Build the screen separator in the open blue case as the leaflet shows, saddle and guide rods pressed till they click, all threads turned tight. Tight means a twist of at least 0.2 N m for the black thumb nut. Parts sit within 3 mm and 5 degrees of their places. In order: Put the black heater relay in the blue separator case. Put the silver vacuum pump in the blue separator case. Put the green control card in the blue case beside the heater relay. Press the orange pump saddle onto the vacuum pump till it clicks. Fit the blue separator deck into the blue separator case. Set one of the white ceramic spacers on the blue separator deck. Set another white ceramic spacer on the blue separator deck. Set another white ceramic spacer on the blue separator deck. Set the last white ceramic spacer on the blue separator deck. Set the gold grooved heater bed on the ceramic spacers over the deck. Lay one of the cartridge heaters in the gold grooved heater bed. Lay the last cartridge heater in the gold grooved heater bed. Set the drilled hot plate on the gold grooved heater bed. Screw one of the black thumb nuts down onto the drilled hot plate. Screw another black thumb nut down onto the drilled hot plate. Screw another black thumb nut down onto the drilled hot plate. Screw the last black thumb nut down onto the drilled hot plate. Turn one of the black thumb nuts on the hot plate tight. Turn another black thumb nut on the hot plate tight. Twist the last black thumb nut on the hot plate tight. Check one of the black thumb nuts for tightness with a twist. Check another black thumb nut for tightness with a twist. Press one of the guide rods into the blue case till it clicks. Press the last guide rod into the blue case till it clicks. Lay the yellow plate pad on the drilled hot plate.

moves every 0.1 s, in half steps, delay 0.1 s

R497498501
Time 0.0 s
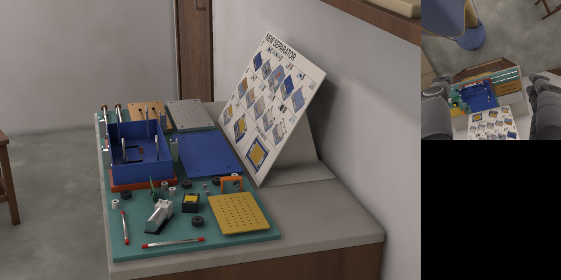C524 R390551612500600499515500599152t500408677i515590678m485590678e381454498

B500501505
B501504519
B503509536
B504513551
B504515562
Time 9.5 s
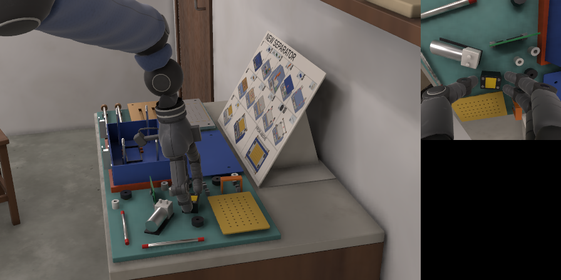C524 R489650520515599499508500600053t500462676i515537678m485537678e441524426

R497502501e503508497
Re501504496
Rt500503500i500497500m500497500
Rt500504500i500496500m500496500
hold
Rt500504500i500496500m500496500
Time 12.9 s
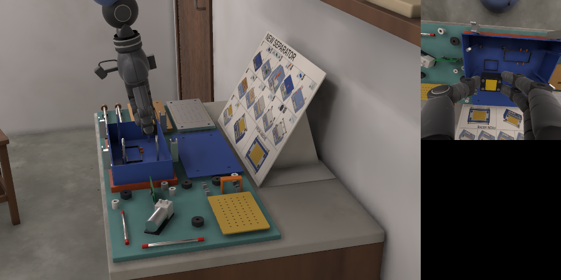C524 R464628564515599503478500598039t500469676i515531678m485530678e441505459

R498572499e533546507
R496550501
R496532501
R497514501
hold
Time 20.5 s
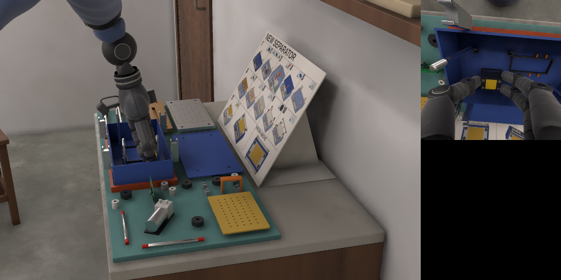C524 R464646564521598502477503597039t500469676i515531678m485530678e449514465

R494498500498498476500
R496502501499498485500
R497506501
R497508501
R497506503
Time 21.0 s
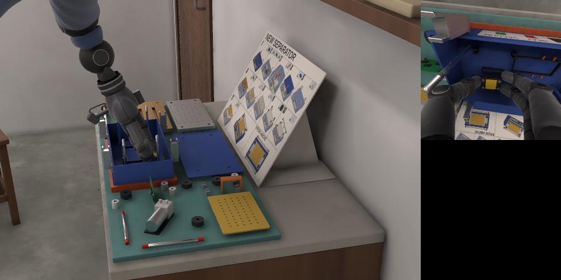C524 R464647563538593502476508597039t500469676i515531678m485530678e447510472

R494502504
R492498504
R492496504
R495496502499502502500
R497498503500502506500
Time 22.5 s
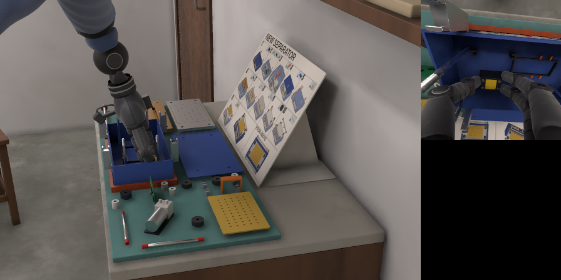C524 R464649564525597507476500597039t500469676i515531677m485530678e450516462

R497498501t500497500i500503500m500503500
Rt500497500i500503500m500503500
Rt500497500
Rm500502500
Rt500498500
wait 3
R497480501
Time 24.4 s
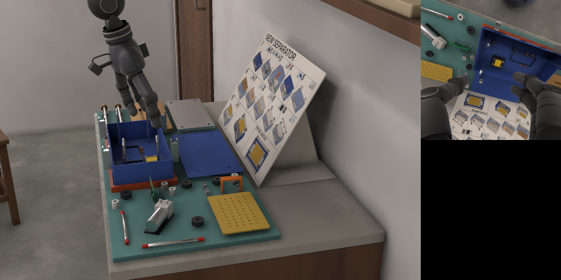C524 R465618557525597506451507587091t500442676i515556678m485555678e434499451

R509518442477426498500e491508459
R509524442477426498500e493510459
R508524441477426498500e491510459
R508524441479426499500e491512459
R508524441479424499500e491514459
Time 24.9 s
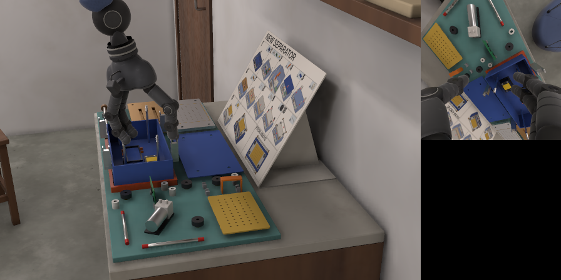C524 R468624541523597502408520534091t500442676i515556678m485556678e431501440

R508524439479424499500e492514461
R508524439478426501500e492514461
R509522442478426501500e492514463
R509522442478426501500e503536454
R508522441480424502500e508552446
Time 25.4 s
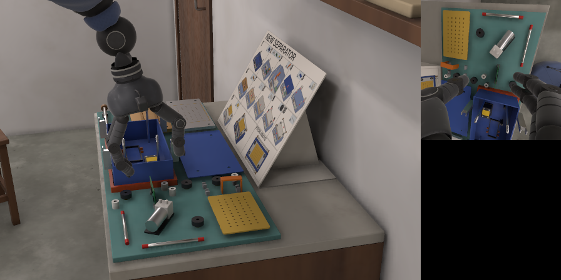C524 R471631525521598499409519464091t500442676i515556678m485556678e428504430

R508526439480424504500
R508526439480424504500
R509522444480426504500
R506522451482436502500e491516470
R505522460487448502500e493514477
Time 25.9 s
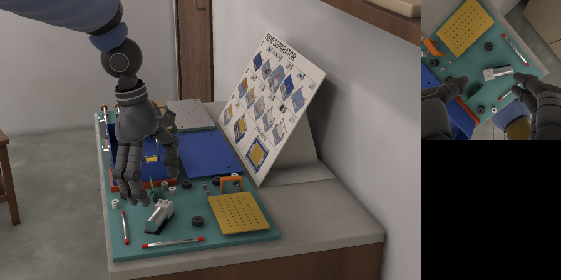C524 R474638509519598496452505412091t500442676i515556678m485556678e427513417

R502524475491468501500e501516485
R499522491496486501500e508516494
R497514501e507512498
hold
hold
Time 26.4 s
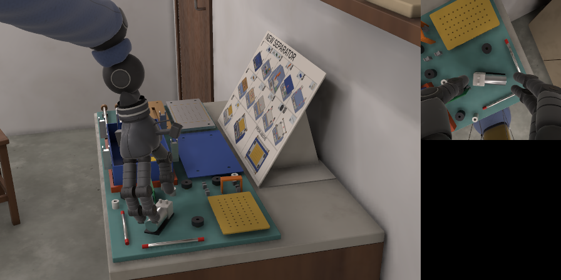C524 R474643504519598494470500404091t500442676i515556678m485556678e427515415

hold
R497510503500502500500e514528490
R497522503e526550486
R497530503e525546490
R497526503
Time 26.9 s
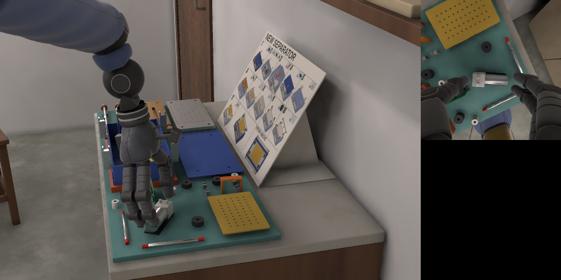C524 R474647504519598494470500405091t500442676i515556678m485556678e430520414

R495520502
R495514502
R497508501
hold
hold
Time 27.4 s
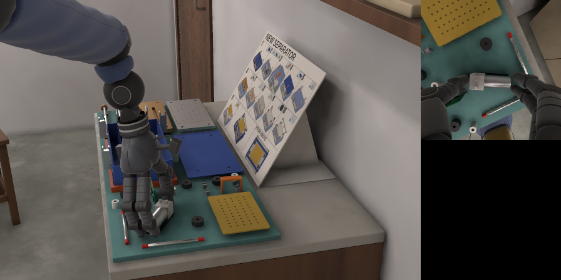C524 R474651504519598494470500405091t500442676i515556678m485556678e433524414

Rt500505500i500495500m500496500
Rm500495500
Rt500505500i500495500m500495500
Rt500505500i500495500m500495500
Rt500505500i500495500m500495500
Rt500505500i500495500m500495500
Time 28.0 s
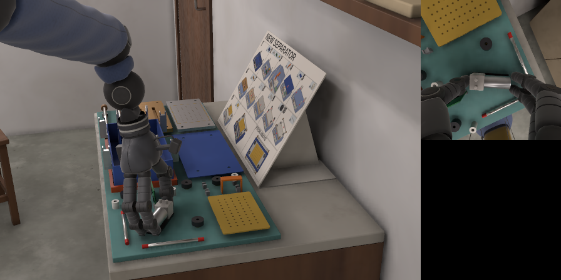C524 R474651505519598494470500405080t500448676i515550678m485550678e433524414

Rt500499500i500499500m500495500
Rt500505500i500496500m500496500
Rt500511499i500492500m500493500
Rt500518498i500488499m500490499
Rt500516498m500489499
Rt500517498i500487499m500487499
hold
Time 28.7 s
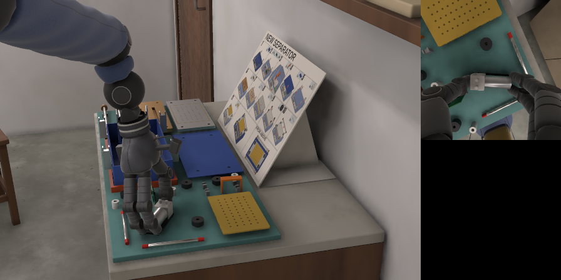C524 R474651505519598494470500405074t500451677i515548678m485548678e433524414

hold
R497478503500502500500
R498460506500504500500
R493446519504516501500
R488442536505534504500
R484434560509554505500e504462544
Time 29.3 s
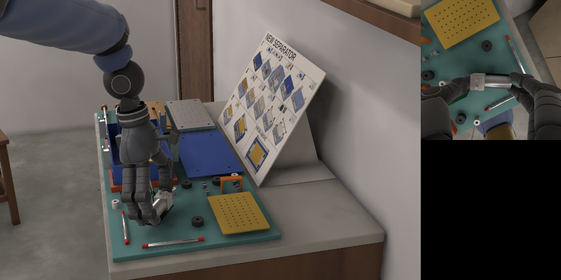C524 R474645506518598494465501406074t500451677i515548678m485547678e431521414

R480428576509566505500e508458558
R478424581508574507500e509460560
R476428583510576508500e510468558
R476434583508578507500e511470559
R476444583506578508500e501454572
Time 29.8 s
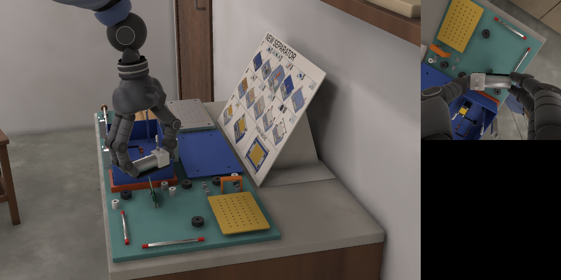C524 R469627524510599494418505443074t500451677i515548678m485547678e432510429

R478456583504578508500e500456574
R478464583504578508500e511478567
R478476581502578507500e526500560
R478484581500578506500e532510560
R476490581497578508500e518494570
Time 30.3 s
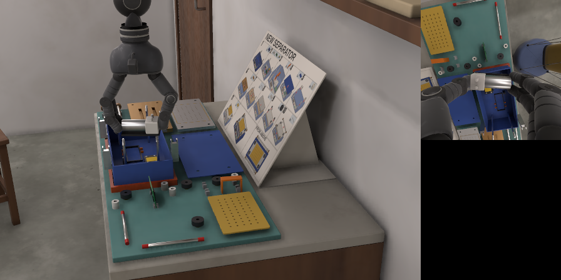C524 R463617546499600494401500510074t500451677i515548678m485547678e435502448

R476494583497578508500e511488572
R473496584496576507500e519504568
R474500582494576506500e534524562
R478508581491578507500e540536562
R479516579491576507500e540542561
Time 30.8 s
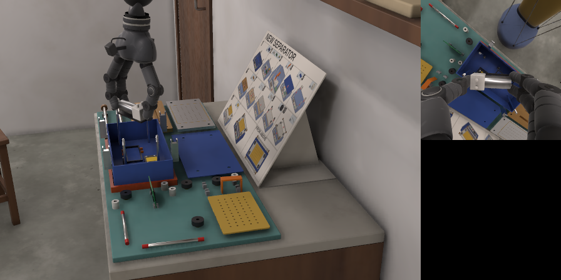C524 R456616567489599494431497573074t500451677i515548678m485547678e440502467

R478536569492566506500e542550555
R481554555492552504500i500485498m500492499e544556545
R489576532495532502500e543560530
R495588513e540562514
R497584503e534556505
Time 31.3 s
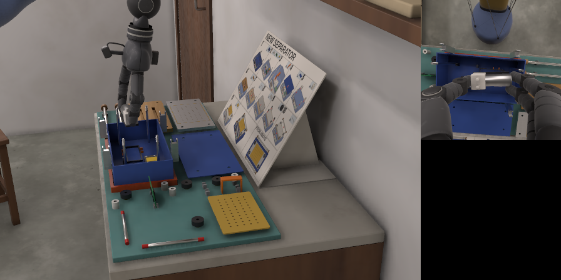C524 R452628583482598494478502597071t500452677i515548678m485544678e451514481

R497570501e527546503
R496550501e518534502
R496532501e513524500
R497514501
hold
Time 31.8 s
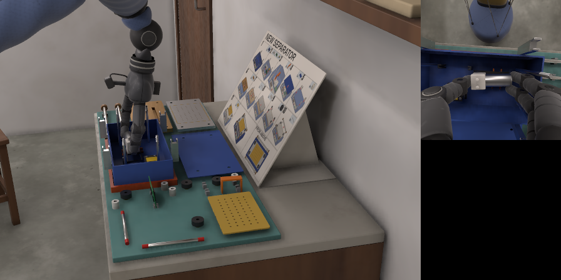C524 R452645583482598495478501598071t500452677i515548678m485544678e457524483

hold
hold
R497496501501502496500
R498498499500508487500
R498498499500510483500
R499496502501510484500
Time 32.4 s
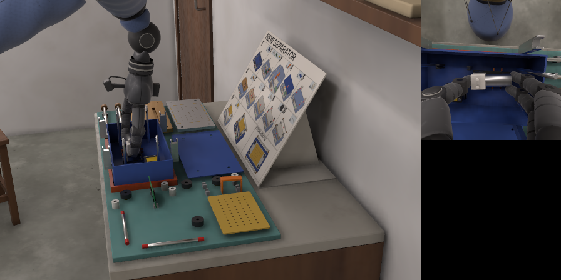C524 R452646583485599496480501598071t500452677i515548678m485544678e457524483

R499498502500506487500
R500504500
R497508501
R497506501
R496502501
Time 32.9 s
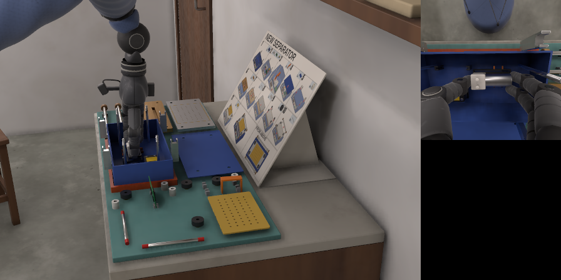C524 R453647583494600496485503599071t500452677i515548678m485544678e456523483

R495500502
R492498504
R492496504
R495498502499500502500
R497500503501500504500
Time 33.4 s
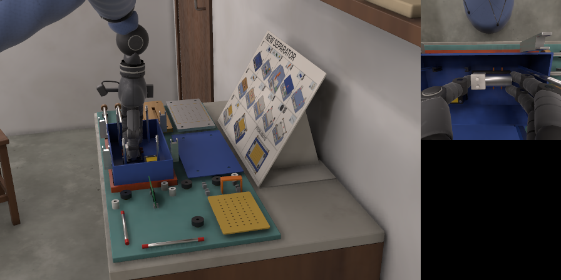C524 R452648583494600496485503599071t500452677i515548678m485544678e457524483

R499500502500500506500
R502502501499500508500
R501502503499500508500
R499502502
hold
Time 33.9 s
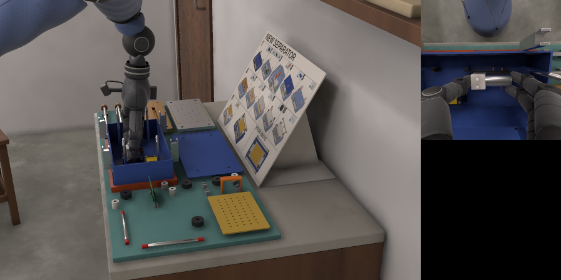C524 R453649583488599496486502599071t500452677i515548678m485544678e458526483

R497498501
R497498501
Rt500508499i500493499m500496499
Rt500501500i500499500m500499500
Rt500498500i500501500m500502500
Rt500497500i500502500m500503500
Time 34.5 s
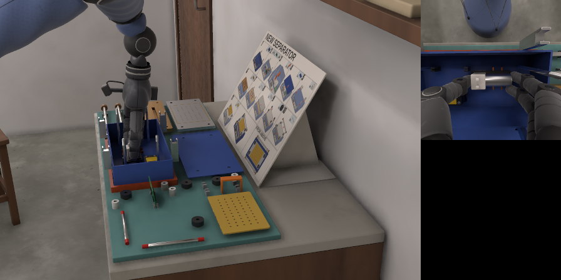C524 R453649583488599496485502599072t500452677i515549678m485544678e458526483

Rt500496500i500504500m500505500
Rt500494500i500506500m500510500
Rt500496500i500504500m500510500
Ri500501500m500506500
Rm500502500
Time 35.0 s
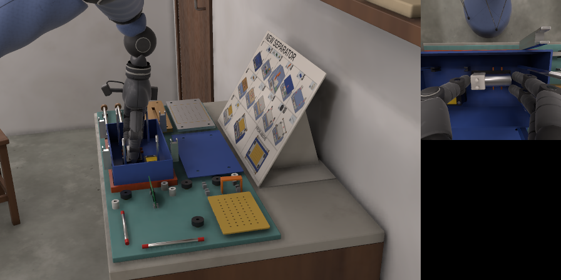C524 R453649583488599496485502599086t500445677i515554678m485552678e458526483

Rm500499500
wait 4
R497500501
hold
hold
hold
R497478501e492484499
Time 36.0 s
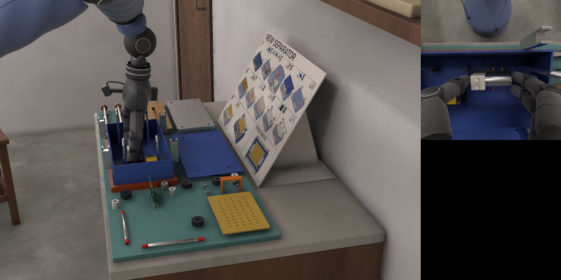C524 R453649583488599496485502599086t500445677i515554678m485554678e458527483

R498458499
R498434499500498500500
R500422494500494500500t500504500i500496500m500496500
R505420479503482499500t500512500i500488500m500488500e469450472
R510430463504466499500m500488500
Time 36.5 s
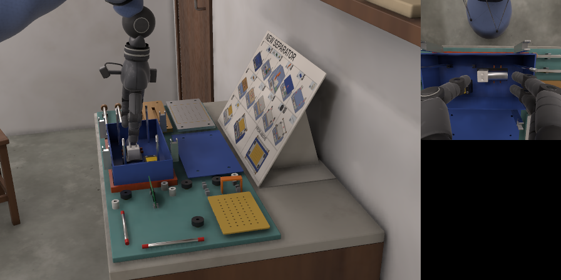C524 R453635582488599496482502598083t500447677i515552678m485552678e454519480

R514444448504456499500t500512500i500488500m500488500
R516458442504450499500t500512500i500488500m500488500
R519468439506446500500t500512500i500487500m500488500
R519476439506446500500t500512500i500487500m500488500e473478444
R517484438504446499500t500513500i500487500m500488500e473478448
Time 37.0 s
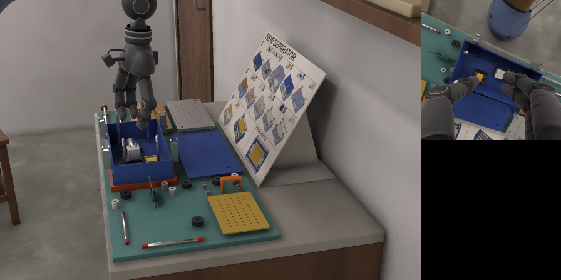C524 R458623567490599497442496582046t500466677i515534679m485534678e446509466

R516488440504446499500t500504499i500496499m500497499e475484451
R518492441504446499500t500516495i500488496m500488497e479490450
R518498441505446498500t500502499i500498499m500498499e480494449
R517504438505446498500t500514496i500489497m500490498e482498449
R516510440505446498500t500496503i500501502m500501502e483502452
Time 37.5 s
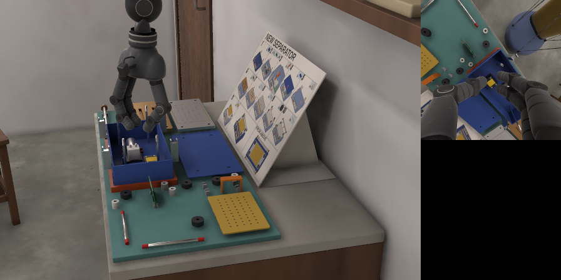C524 R463622551492600498411494544019t500480674i515521676m485522676e439504452

R516516440504448499500t500505499i500496499m500496499
R516526440503448499500t500494503i500504502m500502502
R517536445503450497500t500496501
R516544448503454497500
R512550453503460499500e502522469
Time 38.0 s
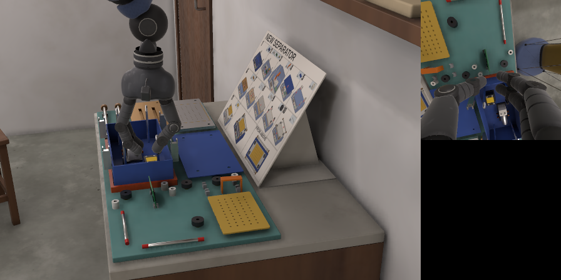C524 R468629535494600499400494499020t500478676i515521678m485521678e435507439

R509548463501466498500
R503538480501478498500
R500528494
R498514499
hold
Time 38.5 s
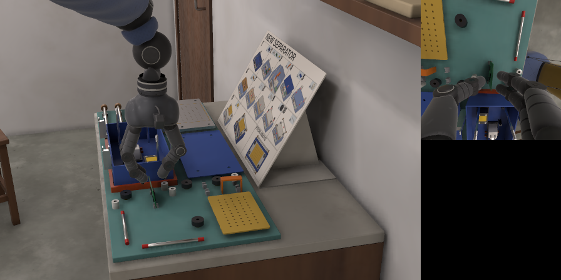C524 R470640528495600499403494478022t500477676i515522678m485522678e437512434

hold
hold
hold
R493504502501502492500
R489512501503502484500
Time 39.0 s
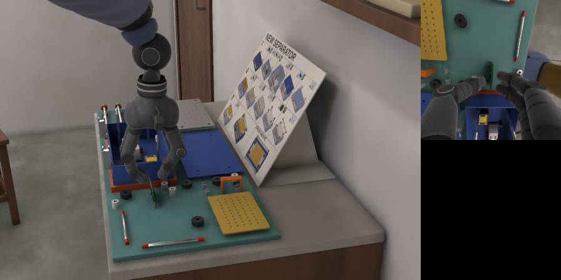C524 R470640528495600499403495478022t500477676i515522678m485522678e437512434

R487516500503502484500
R492516499503502491500
R496514501
R497514501e512524489
Re511522491
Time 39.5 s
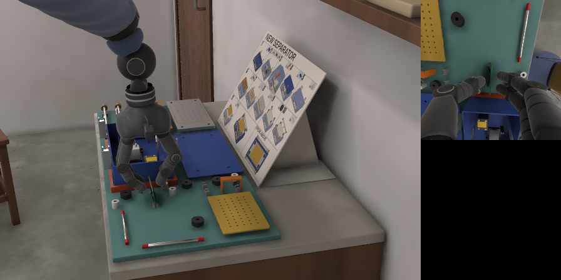C524 R468645528504600501402504480022t500477676i515522678m485522678e437514431

hold
R497496501
Rt500503500i500496500m500495500
Rt500504500i500495500m500494500
Rt500504500
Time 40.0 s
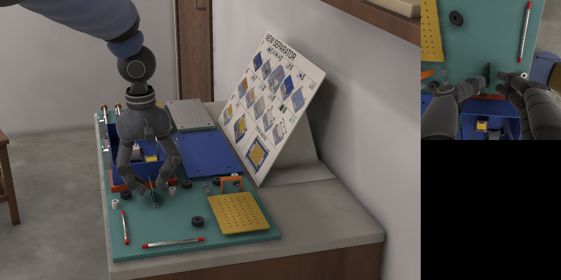C524 R468646528504600501402504480019t500478676i515520678m485520678e438516430

Rt500504500i500495500m500494499
Rt500504500i500495500m500494500
Rt500504500i500495500
Rt500504500i500495500m500495500
Rt500504500i500495500m500495500
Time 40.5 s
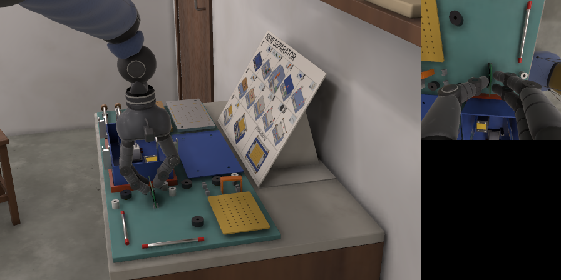C524 R468646528504600501402504480006t500484676i515513678m485512678e438516430

Rt500504500i500495500m500495500
Rt500504500i500495500
Rt500504498i500497498m500496498
Rt500512494i500492496m500490495
Rt500520489i500486492m500484491
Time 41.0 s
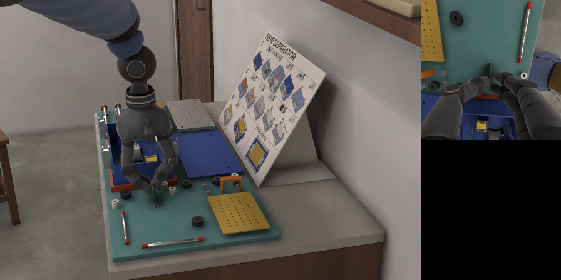C524 R468646528504600501402504480000t500487677i515509678m485508679e438516430

Rt500521489i500485492m500483491
Ri500485493m500482492
Rm500483492
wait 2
R497480503
R496458507498500499500
R489434519
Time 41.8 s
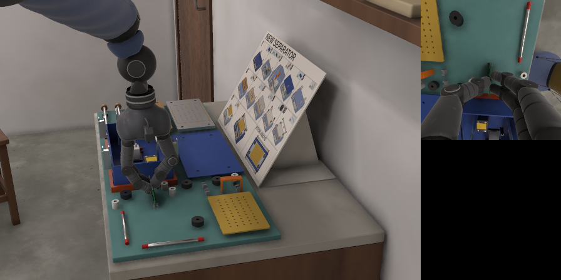C524 R468645528504600501402504480000t500489675i515508677m485508678e438516430

R480418533495500502500e479454529
R476404545492498504500e478440545
R471398553492498504500e476438557
R466402562492500504500e479440567
R460416573490500505500e485446581
